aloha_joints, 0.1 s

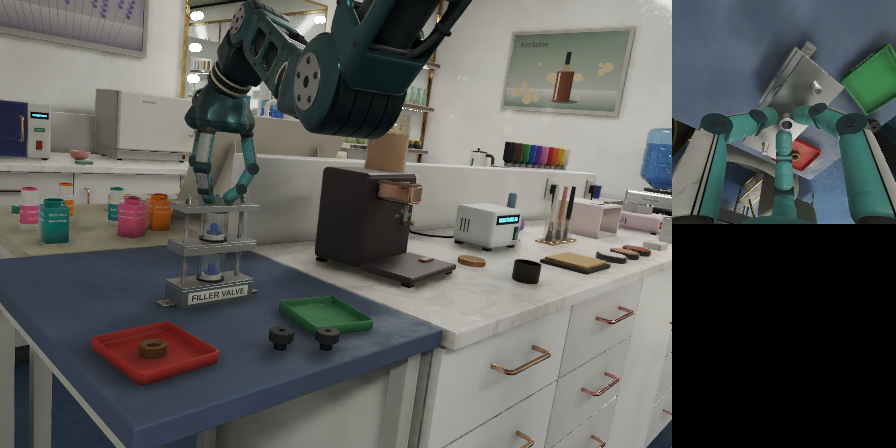R joints 45 37 77 13 -76 161, 491 -373 1044, 0 0 -100, -91 41 0, 19, tips 0 -17 151, 17 10 151, -15 9 151. Torso joints 814. Camera 104 344 1160, 26 -95 -18, -95 -28 11
[0.782, 0.651, 1.346, 0.234, -1.333, 2.812, 0.13, 0.000, -0.017, 0.151, 0.017, 0.010, 0.151, -0.015, 0.009, 0.151, 0.814]

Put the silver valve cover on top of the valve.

[0.781, 0.652, 1.354, 0.232, -1.345, 2.815, 0.42, 0.000, -0.042, 0.151, 0.038, 0.022, 0.151, -0.036, 0.021, 0.151, 0.814]
